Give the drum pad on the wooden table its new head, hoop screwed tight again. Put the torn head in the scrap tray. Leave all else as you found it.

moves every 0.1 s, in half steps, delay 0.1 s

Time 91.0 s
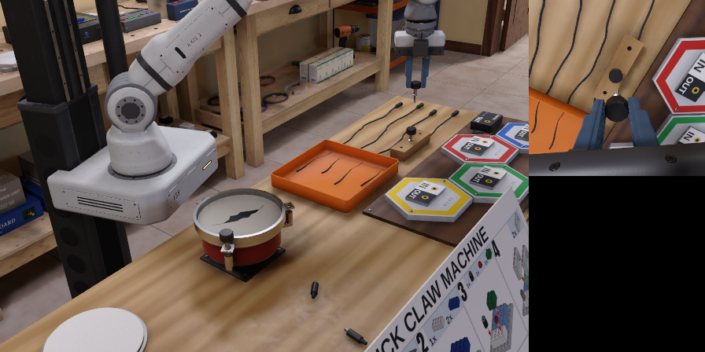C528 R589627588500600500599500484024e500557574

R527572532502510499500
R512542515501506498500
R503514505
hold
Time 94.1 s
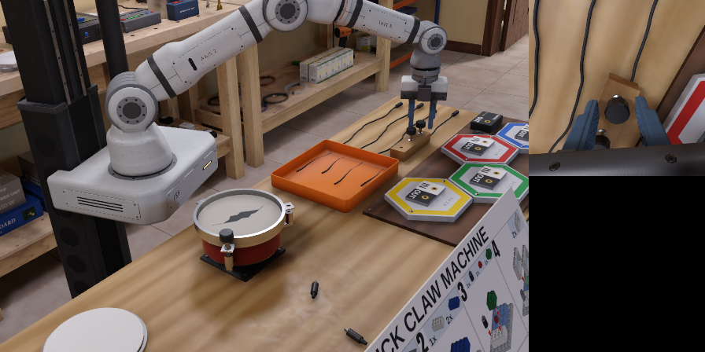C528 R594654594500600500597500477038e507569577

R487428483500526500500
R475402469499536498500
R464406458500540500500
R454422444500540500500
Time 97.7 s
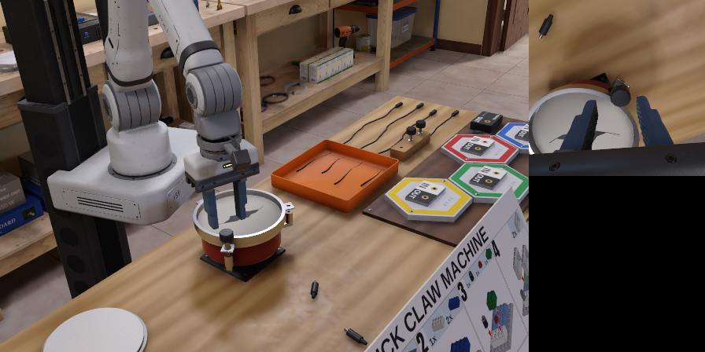C528 R477630454501600500412500452041e438522523

hold
hold
R500518500
R498536501
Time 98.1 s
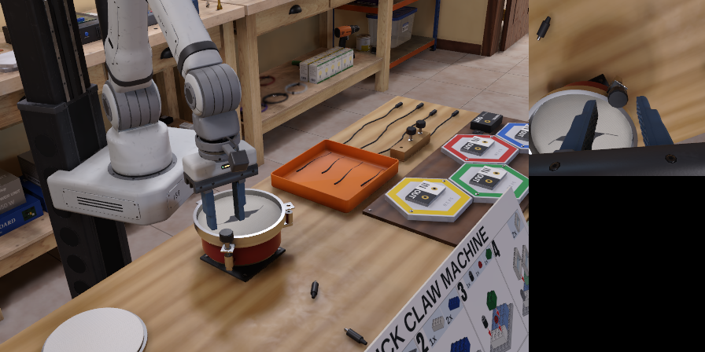C528 R477630454500600500413500452041e439523523

R498542501
R498532501
R500518500
hold
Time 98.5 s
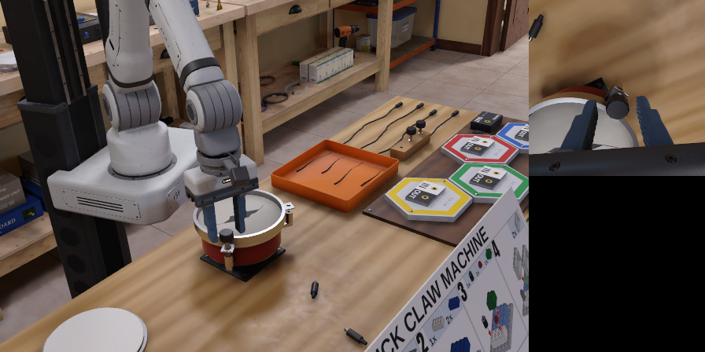C528 R476638454500600500413500452041e440524520

R500500500
R500498500500500500460
hold
R500500500
hold
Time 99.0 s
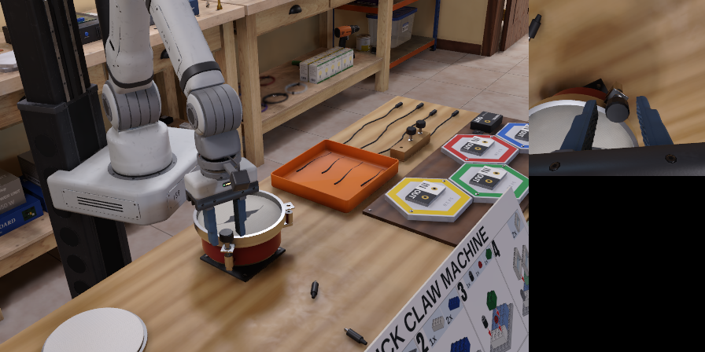C528 R476638454500600500413500452032e440524520

hold
hold
hold
hold
R501500502500454500500
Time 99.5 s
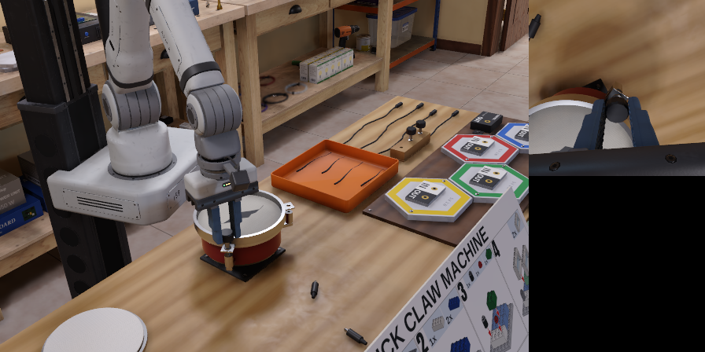C528 R476638454500600500413500451024e440524520

R501500502500408500500
R500500500500382500500
R500500500501380502500
R500500500501382502500
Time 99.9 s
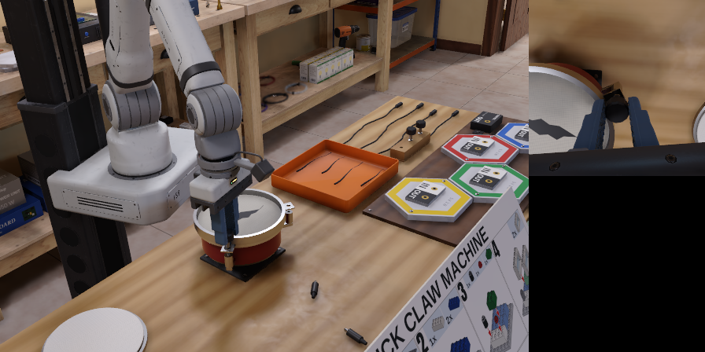C528 R476638454500600500467500406024e440524520

R500500500500382500500
R499500498500382500500
R499500498500382500500
R499500498500382500500
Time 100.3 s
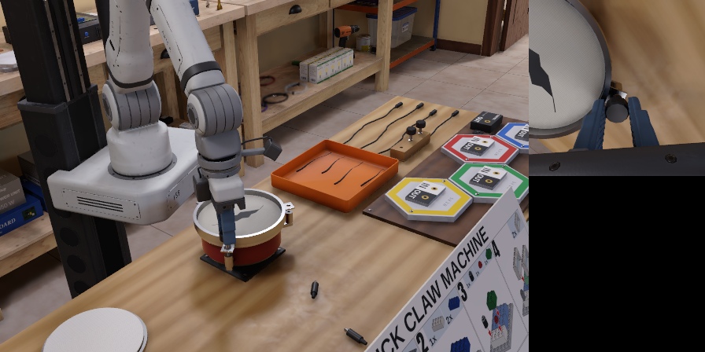C528 R476638454500600500548500412024e440524520

R499500498500382500500
R499500496500382500500
R501500496500382500500
R501500496500382500500
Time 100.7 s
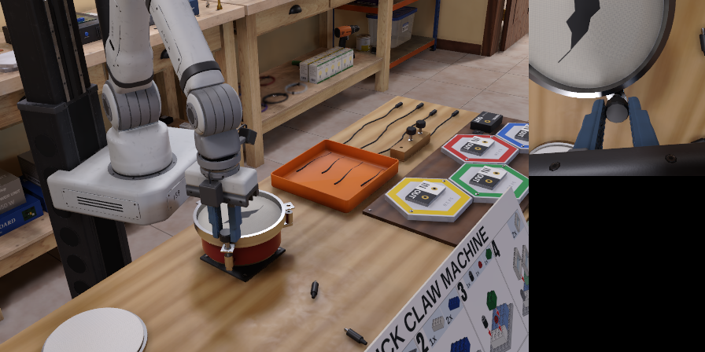C528 R476638455500600500597500476024e440524520

R501500496500390500510
R501500496500430500508
R501500498500472500500
hold
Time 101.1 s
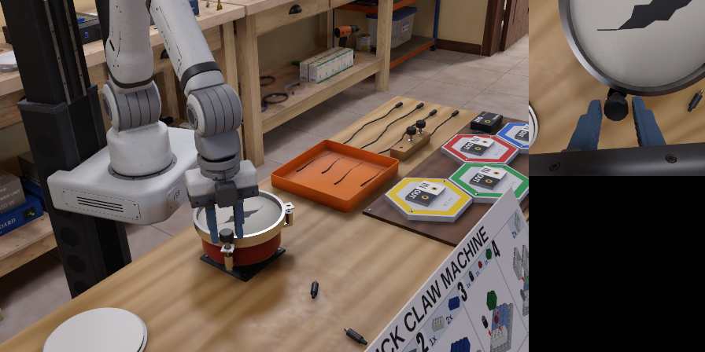C528 R476638454500600500596500528032e440524520

R500500500500508500500
R500500500500546500500
R500500500500588500500
R500500500500612500500
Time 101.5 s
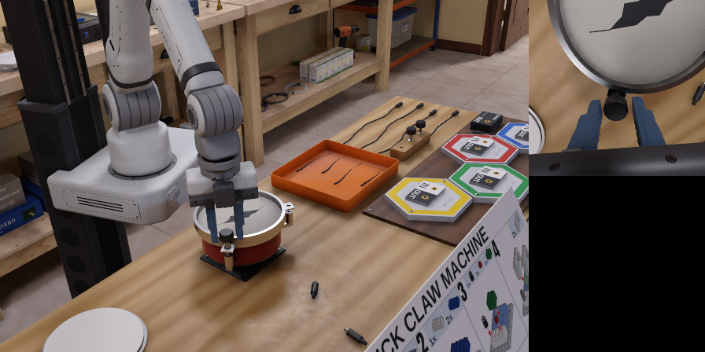C528 R476638454500600500600500498032e440524520

R500500500500618500500
R500500500500618500500
R500498500500618500500
R500500500501618502500
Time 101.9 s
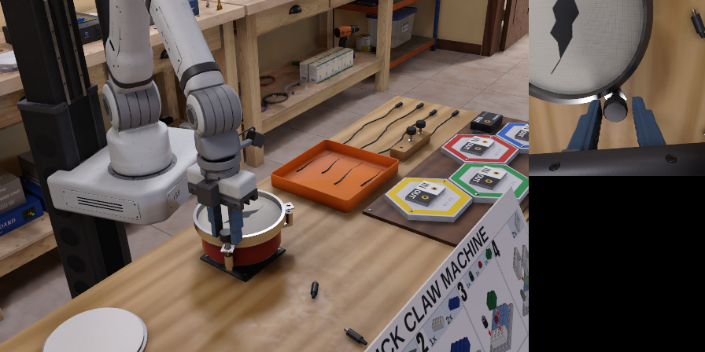C528 R476638454500600500566500425032e440524520

R500500500501618502500
R500500500500618500500
R500498500498618501500
R498500501500618500500
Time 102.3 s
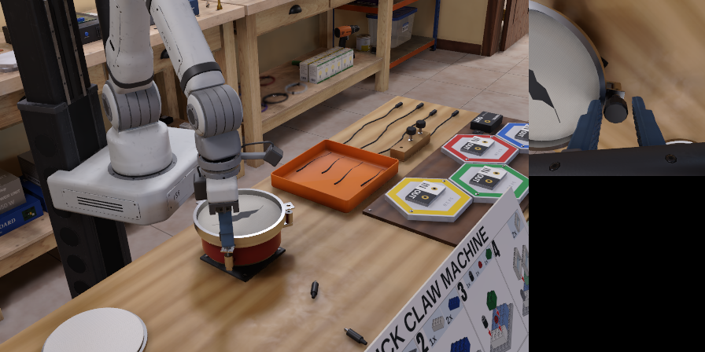C528 R476638454500600500488500401032e440524520

R500500500500618500500
R500500500500618500500
R500498500500618500500
R500500500500618500500
